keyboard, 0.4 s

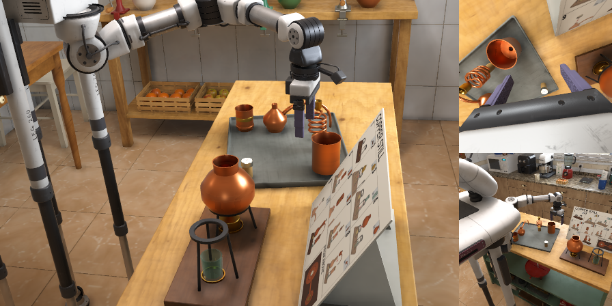R 147 591 1226, -1 100 0, -35 0 -94, 96. Base. Camera 1592, -3 48 88, 100 6 0

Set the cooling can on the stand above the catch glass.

> d50 f35 w50 z4
